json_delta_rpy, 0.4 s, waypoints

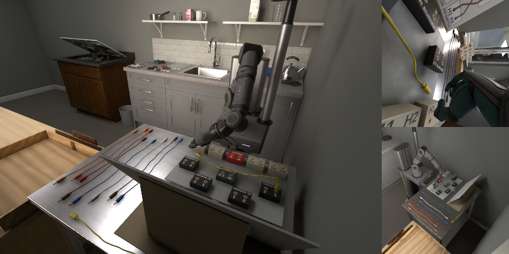R 412 -52 152, -42 -45 -79, 73 -68 0, 11, tips 14 23 90, 15 56 92, 5 36 63. Base. Camera 1023 229 621, -78 -40 -49, -47 88 1

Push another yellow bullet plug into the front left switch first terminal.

{"arm": {"position": {"x": 6.0, "y": 5.6, "z": -25.8}, "rotation": {"roll": 0.0, "pitch": -0.1, "yaw": -11.1}, "grip": 0.07, "thumb": {"thumb_x": 0.6, "thumb_y": 4.8, "thumb_z": -2.0}, "index": {"index_x": 0.5, "index_y": -4.0, "index_z": -1.5}, "middle": {"middle_x": 0.0, "middle_y": 0.0, "middle_z": -0.9}}, "base": {"forward": 0.0, "left": 0.1, "turn_left": 0.0}}
